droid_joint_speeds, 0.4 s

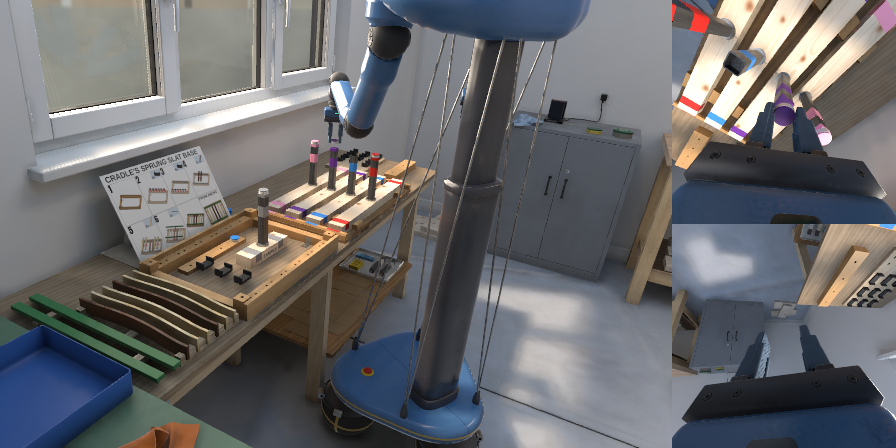R joints 40 1 140 0 -106 1, 386 -473 362, 44 -38 -81, 65 76 0, 44. L joints -19 31 81 0 -112 -11, 578 46 250, 0 0 -100, 50 87 0, 28. Torso joints 790. Base. Camera -1100 1129 790, 76 -51 -41, -53 -85 7

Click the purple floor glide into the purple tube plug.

[0.00, 0.00, 0.00, 0.00, 0.00, 0.00, 0.54, 0.00, 0.00, -0.02, 0.00, 0.02, 0.00, 1.00, 0.000, 0.000, 0.000, 0.000]
